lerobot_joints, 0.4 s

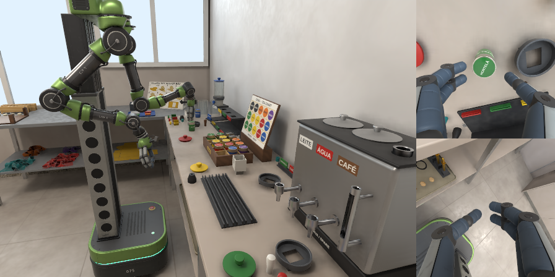R joints -4 -56 130 -3 -49 115, 174 -304 822, 14 -61 -78, -50 -72 48, 12, tips 0 -15 146, 12 14 147, -12 14 147. L joints 6 3 108 -35 -89 -125, 497 327 891, 0 0 -100, 39 92 0, 61, tips 0 40 145, 12 -39 147, -12 -39 146. Torso joints 659. Base. Camera 202 -1442 1358, 22 92 -34, 97 -23 0
{"right_j1.pos": -4.4, "right_j2.pos": -56.1, "right_j3.pos": 130.2, "right_j4.pos": -2.7, "right_j5.pos": -48.9, "right_j6.pos": 114.7, "right_grip.pos": 10, "right_thumb_x.pos": 0.0, "right_thumb_y.pos": -15.2, "right_thumb_z.pos": 145.5, "right_index_x.pos": 11.5, "right_index_y.pos": 14.2, "right_index_z.pos": 146.7, "right_middle_x.pos": -11.5, "right_middle_y.pos": 14.1, "right_middle_z.pos": 146.8, "left_j1.pos": 5.8, "left_j2.pos": 3.1, "left_j3.pos": 107.7, "left_j4.pos": -34.5, "left_j5.pos": -89.0, "left_j6.pos": -124.9, "left_grip.pos": 49, "left_thumb_x.pos": 0.0, "left_thumb_y.pos": 39.9, "left_thumb_z.pos": 145.0, "left_index_x.pos": 11.5, "left_index_y.pos": -38.8, "left_index_z.pos": 146.7, "left_middle_x.pos": -11.5, "left_middle_y.pos": -38.5, "left_middle_z.pos": 146.5, "t1.pos": 658.9, "forward.pos": 0.0, "left.pos": 0.0, "turn_left.pos": 0.0}

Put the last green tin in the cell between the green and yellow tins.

{"right_j1.pos": -4.4, "right_j2.pos": -56.1, "right_j3.pos": 130.2, "right_j4.pos": -2.7, "right_j5.pos": -48.9, "right_j6.pos": 114.7, "right_grip.pos": 9, "right_thumb_x.pos": 0.0, "right_thumb_y.pos": -14.7, "right_thumb_z.pos": 145.0, "right_index_x.pos": 11.5, "right_index_y.pos": 13.5, "right_index_z.pos": 146.6, "right_middle_x.pos": -11.5, "right_middle_y.pos": 14.0, "right_middle_z.pos": 146.9, "left_j1.pos": 5.7, "left_j2.pos": 2.2, "left_j3.pos": 103.3, "left_j4.pos": -34.7, "left_j5.pos": -84.8, "left_j6.pos": -121.8, "left_grip.pos": 49, "left_thumb_x.pos": 0.0, "left_thumb_y.pos": 40.1, "left_thumb_z.pos": 145.1, "left_index_x.pos": 11.5, "left_index_y.pos": -39.1, "left_index_z.pos": 146.8, "left_middle_x.pos": -11.5, "left_middle_y.pos": -38.9, "left_middle_z.pos": 146.5, "t1.pos": 658.9, "forward.pos": 0.0, "left.pos": 0.1, "turn_left.pos": 0.0}
